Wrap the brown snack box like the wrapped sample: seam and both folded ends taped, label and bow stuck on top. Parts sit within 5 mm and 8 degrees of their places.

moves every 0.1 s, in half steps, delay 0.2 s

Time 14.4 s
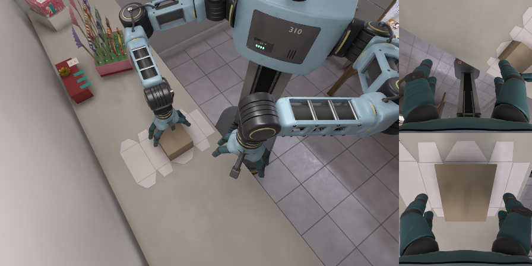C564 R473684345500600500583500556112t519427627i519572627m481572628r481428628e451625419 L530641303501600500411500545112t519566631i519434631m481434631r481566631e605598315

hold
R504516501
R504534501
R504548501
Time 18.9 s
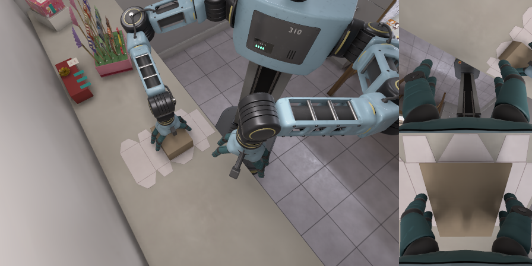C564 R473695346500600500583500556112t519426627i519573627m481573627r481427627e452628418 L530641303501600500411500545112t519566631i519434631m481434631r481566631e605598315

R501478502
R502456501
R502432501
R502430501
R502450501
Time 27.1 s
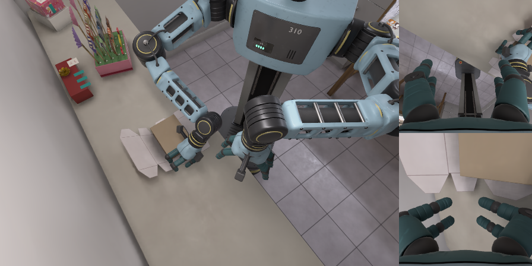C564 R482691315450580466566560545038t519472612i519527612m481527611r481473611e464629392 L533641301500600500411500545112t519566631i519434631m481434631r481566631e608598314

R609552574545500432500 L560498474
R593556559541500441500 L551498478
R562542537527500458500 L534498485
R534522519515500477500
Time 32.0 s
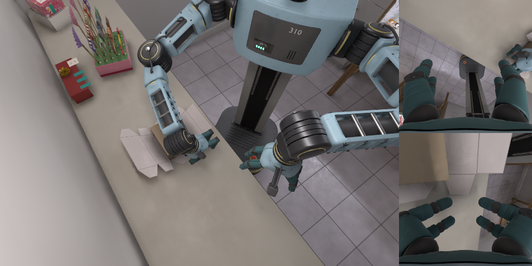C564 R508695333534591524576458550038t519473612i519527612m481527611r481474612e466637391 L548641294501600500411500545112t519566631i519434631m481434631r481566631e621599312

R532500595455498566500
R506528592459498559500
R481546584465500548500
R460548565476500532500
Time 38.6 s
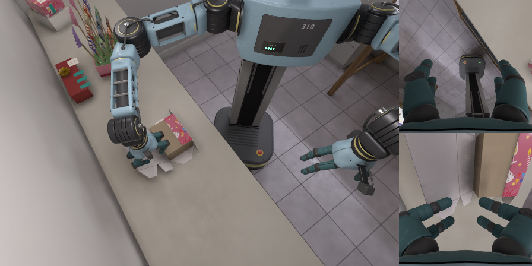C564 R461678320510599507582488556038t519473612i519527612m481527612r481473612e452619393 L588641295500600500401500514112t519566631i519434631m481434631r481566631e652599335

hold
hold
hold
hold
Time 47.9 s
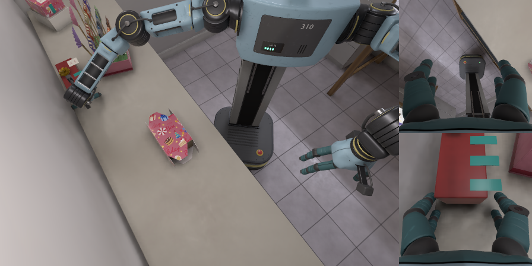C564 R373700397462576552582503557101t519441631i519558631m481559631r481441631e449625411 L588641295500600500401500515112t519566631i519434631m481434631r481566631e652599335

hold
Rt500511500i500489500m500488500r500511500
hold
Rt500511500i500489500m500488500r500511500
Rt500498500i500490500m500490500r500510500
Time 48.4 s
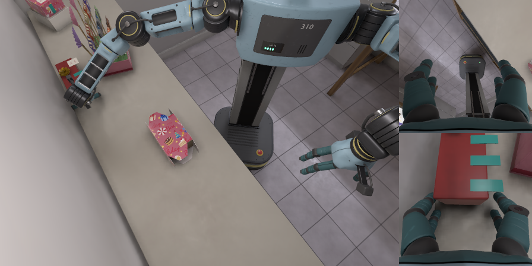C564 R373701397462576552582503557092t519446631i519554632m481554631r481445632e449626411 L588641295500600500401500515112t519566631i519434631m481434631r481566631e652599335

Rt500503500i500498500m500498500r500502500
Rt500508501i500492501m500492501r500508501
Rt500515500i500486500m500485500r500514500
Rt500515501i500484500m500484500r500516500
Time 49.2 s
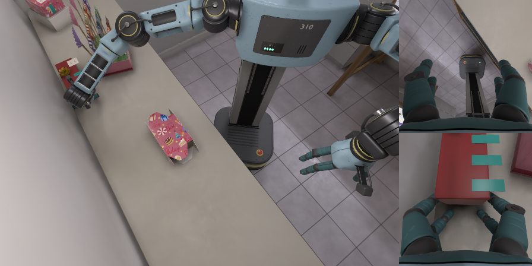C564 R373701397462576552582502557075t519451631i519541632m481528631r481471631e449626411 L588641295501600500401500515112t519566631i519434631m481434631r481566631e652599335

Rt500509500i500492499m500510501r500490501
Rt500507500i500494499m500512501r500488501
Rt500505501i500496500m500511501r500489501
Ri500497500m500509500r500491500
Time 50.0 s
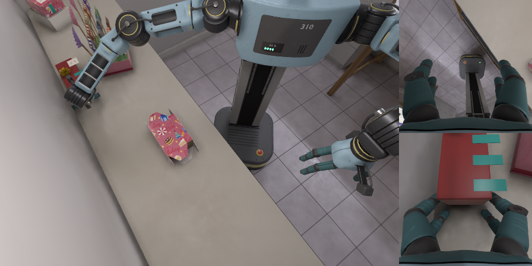C564 R373701397461576552582503557077t518453631i519545631m481540631r481459631e449625412 L588641295500600500401500515112t519566631i519434631m481434631r481566631e652599335

R533494458i500476498m500485498r500515498e501498484
R546496438t500516499i500479498m500491498r500509498e503498476
R560496418t500512500i500485499m500501500r500499500
R576496398t500510500i500488499m500508501r500493501
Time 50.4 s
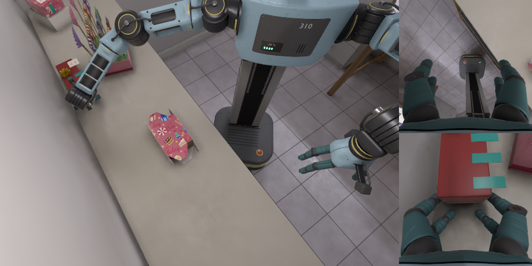C564 R375701395462576552583502556074t519453631i519544631m481525630r481474630e449625411 L587641296501600500401501515112t519566631i519434631m481434631r481566631e652599335

R589496385t499508500i500490499m500510501r500490501
R600496375i500493500m500510501r500491501
R606498377t500497500i500506500m500513501r500488500
R609498378r500491500
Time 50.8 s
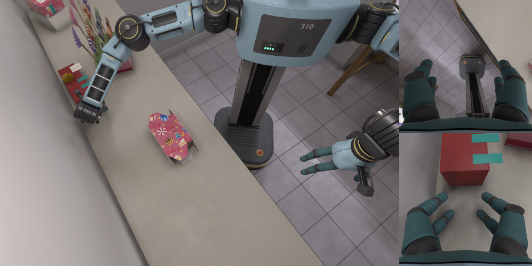C564 R387700377461576552582503557057t519461631i519535631m481531630r481468631e450625406 L588641295500600501401500514112t519566631i519434631m481434631r481566631e652599335

R583498412m500507500
hold
R519498485
hold
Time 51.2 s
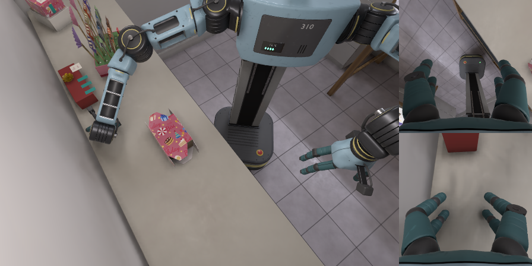C564 R402700360461576552582503557066t519459631i519541631m481541631r481459631e452628396 L588641295501600500401500515112t519566631i519434631m481434631r481566631e652599335

hold
hold
hold
R520496481
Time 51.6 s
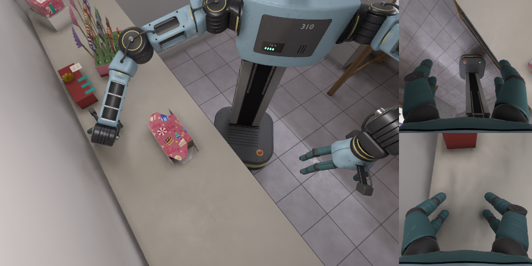C564 R403701359461576552582503557067t519458631i519541631m481542631r481458631e453628395 L588641295501600500401500515112t519566631i519434631m481434631r481566631e652599335

R541496460
R568496433498500499500
R587496418
R592498415
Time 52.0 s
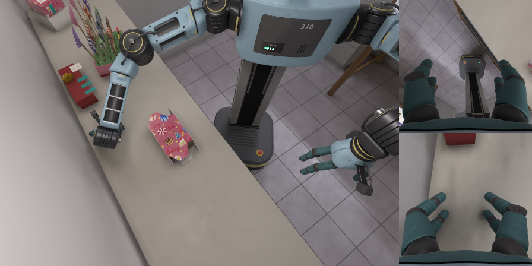C564 R407700355461576552582503557067t519458631i519541631m481542631r481458631e453628393 L588641295501600500401500515112t519566631i519434631m481434631r481566631e652599335

R588498422
R573498438
R559498451
R544498465
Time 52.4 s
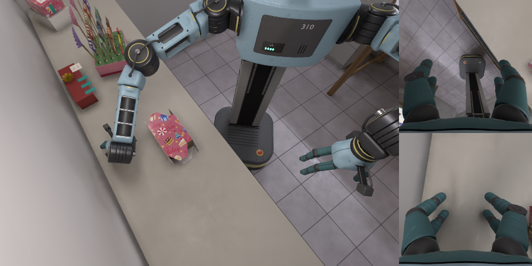C564 R421700341462577552582503557067t519458631i519541631m481542631r481458631e458630384 L588641295501600500401500515112t519566631i519434631m481434631r481566631e652599335

R535500475
R523500486
hold
hold
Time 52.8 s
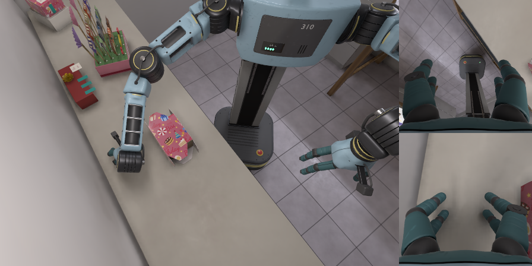C564 R428701335462577552582503557067t519458631i519541631m481542631r481458631e462632378 L588641295501600500401500515112t519566631i519434631m481434631r481566631e652599335

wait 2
Rt500488500i500512500m500511500r500488500
Rt500484500i500517500m500516500r500484500
Ri500515500
hold
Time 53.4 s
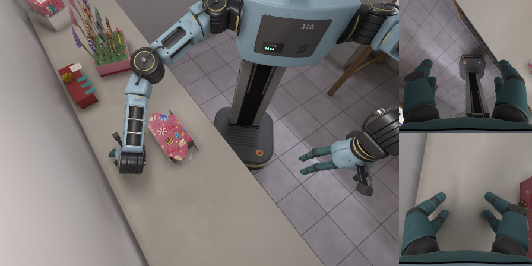C564 R429701334462577552582503557071t519456631i519543631m481543631r481457631e463632377 L588641295500600500401500515112t519566631i519434631m481434631r481566631e652599335

Rr500496500
hold
R505492497
R509482490
R516464480
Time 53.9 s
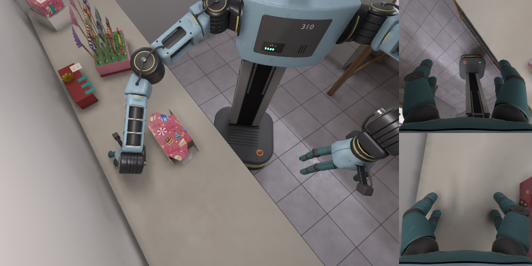C564 R429701334462577552582503557099t519443631i519558631m481557631r481442631e463632377 L588641295500600500401500515112t519566631i519434631m481434631r481566631e652599335

R524446470
R528426462
R530408461
R526414470
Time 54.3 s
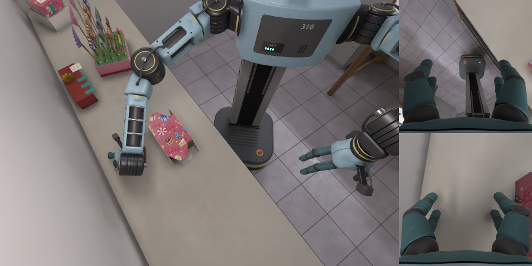C564 R430696331462577551582503557099t519443631i519558631m481558631r481442631e464630375 L588641295501600500401500515112t519566631i519434631m481434631r481566631e652599335

R515440484
hold
hold
hold
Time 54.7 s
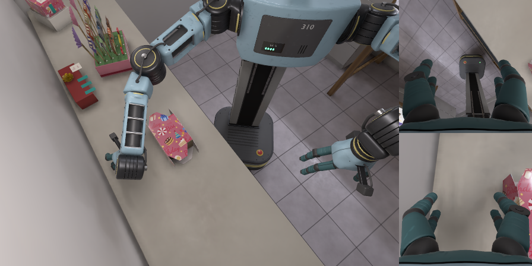C564 R434683325462577551582503557099t519443631i519558631m481558631r481442631e465626372 L588641295500600500401500515112t519566631i519434631m481434631r481566631e652599335

hold
R485498529r500501500
R465500554
R446500584500498500500
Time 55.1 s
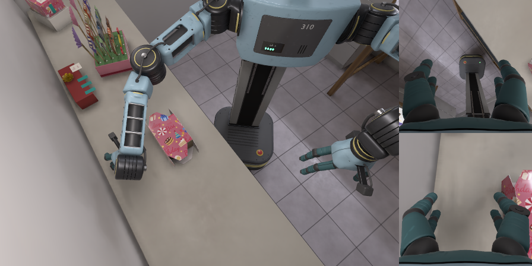C564 R434682325462577552582503557099t519443631i519558631m481558631r481442631e465625372 L588641295500600500401500515112t519566631i519434631m481434631r481566631e652599335

R435500600
R426498616
R420496627502498501500
R415496637
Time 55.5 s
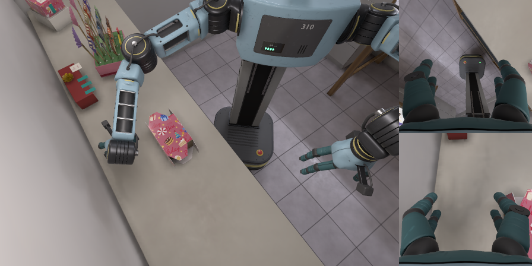C564 R425683338461577551582503558099t519443631i519558631m481558631r481443631e458624383 L588641295500600500401500515112t519566631i519434631m481434631r481566631e652599335

R413496643500498500500
R410498642500498500500
R407502635
R407510616500498500500
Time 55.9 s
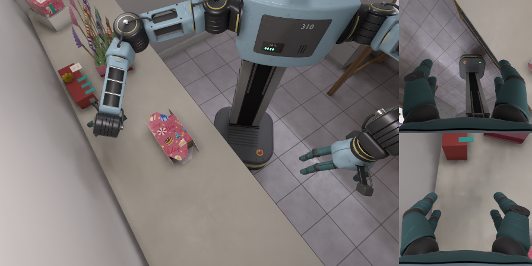C564 R411683360461577551581503559099t519443631i519558631m481558631r481443631e450622402 L588641295500600501401500515112t519566631i519434631m481434631r481566631e652599335

R409518596500498500500
R409526573
R418528553
R443522531
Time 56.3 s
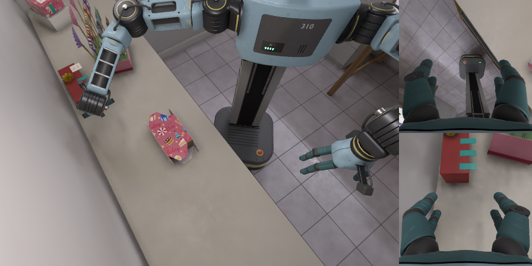C564 R396685378461577550580502559099t519443631i519558631m481558631r481443631e448619417 L588641295500600500401500515112t519566631i519434631m481434631r481566631e652599335

R471512514499498502500
hold
hold
hold
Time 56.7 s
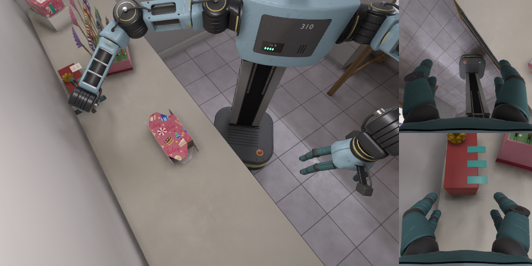C564 R386688384460577550580502560099t519443631i519558631m481558631r481443631e448620416 L588641295500600500401500515112t519566631i519434631m481434631r481566631e652599335

hold
R488520511
R475540522
R471548527
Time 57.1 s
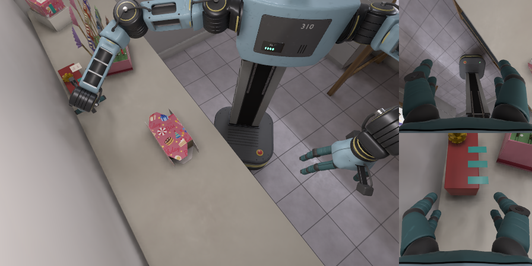C564 R386689384460577550580503560099t519443631i519558631m481558631r481443631e448620416 L588641295500600500401500515112t519566631i519434631m481434631r481566631e652599335

R476540524
R484530520
R489524517
R490522518
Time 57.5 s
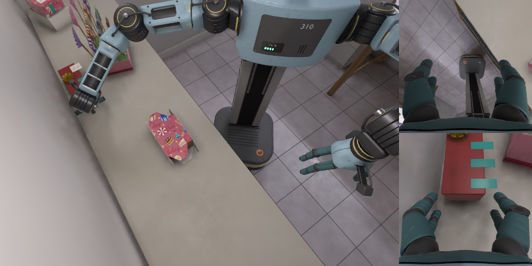C564 R381696387460577550580503560099t519443631i519558631m481558631r481443631e449622414 L588641295500600500401500515112t519566631i519434631m481434631r481566631e652599335

R493520517
R494514513
hold
hold
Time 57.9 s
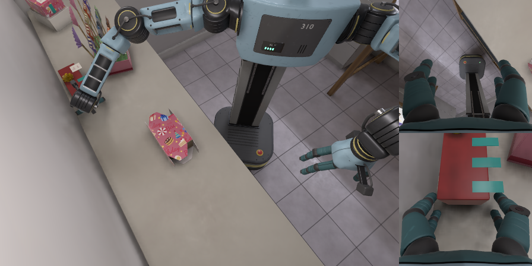C564 R379700390460577550580503560099t519443631i519558631m481558631r481443631e449623413 L588641295500600500401500515112t519566631i519434631m481434631r481566631e652599335

hold
Rt500506500i500494500m500494500r500506500
Rt500512500i500488500m500488500r500512500
Rt500512500m500488500
Rt500512500i500489500m500488500r500511500
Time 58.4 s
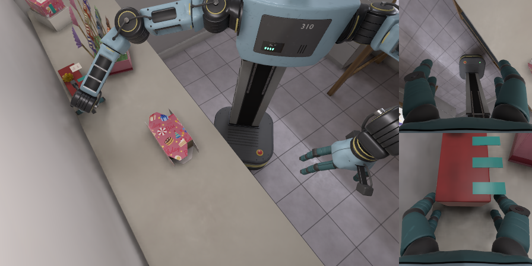C564 R379701390460577550580503560097t519444631i519557631m481557631r481443631e449624413 L588641295500600500401500515112t519566631i519434631m481434631r481566631e652599335

Rt500498500i500489500m500488500r500511500
Ri500494500m500488500r500512500
Rt500502500i500499500m500499500r500501500
Rt500518499i500479498m500482498r500517498
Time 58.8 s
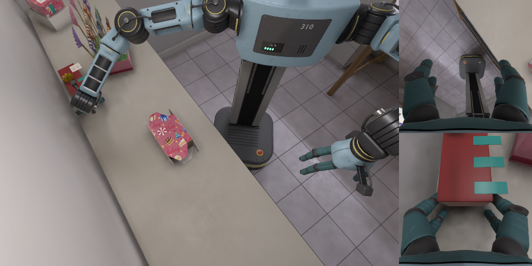C564 R379701390460577550580503560077t519453631i519546631m481543631r481457631e449624413 L588641295501600500401500515112t519566631i519434631m481434631r481566631e652599335

Rt500533496i500459491m500465490r500535490
Rt500540492i500445481m500452481r500548481
Rt500538492m500464483r500536483
Rt500543488i500440475m500478487r500522487
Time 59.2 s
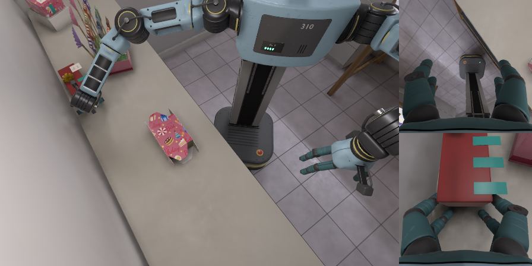C564 R379701390460577550580503560074t519454631i519544631m481526630r481473630e449624413 L588641295501600500401500515112t519566631i519434631m481434631r481566631e652599335

Rt500542490i500443478m500487493r500514493
Rt500540491i500445480m500488495r500512495
Rt500537492i500447482m500491496r500509496
Rt500535493i500449484m500492496r500507496
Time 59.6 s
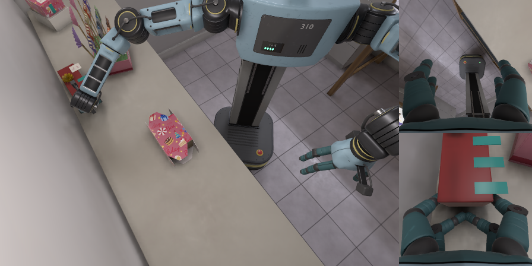C564 R379701390460577550579502561073t519456630i519545631m481505623r481494623e449624413 L588641295501600500401500515112t519566631i519434631m481434631r481566631e652599335

Rt500533494i500452486m500495497r500505497
R506496500t500531495i500456489m500498499r500502499
R509494497t500530496i500457490m500499500r500501500
R513492491i500458490m500499500
R517490484r500502499
R521490477
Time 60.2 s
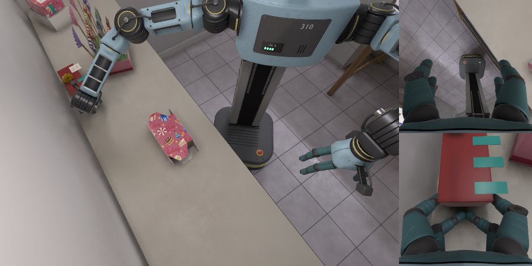C564 R379701390459577550579503561073t519456630i519545631m481506624r481493625e449623413 L588641295501600500401500515112t519566631i519434631m481434631r481566631e652599335

R528490471
R532490462
R538492457
R534492462
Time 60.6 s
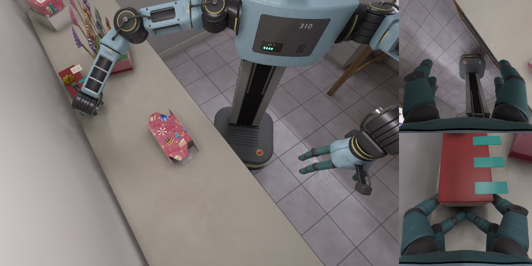C564 R381700388460577550579503561073t518456630i519545631m481507625r481493625e449623413 L587641295501600500401501515112t519566631i519434631m481434631r481566631e652599335

R524492474
hold
hold
hold
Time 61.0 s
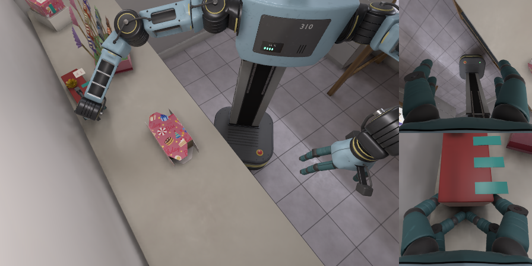C564 R385701382460577550580503560073t518456630i519545631m481507625r481493625e449624410 L588641295501600500401500515112t519566631i519434631m481434631r481566631e652599335

hold
R511492493
R515492484
R528492471
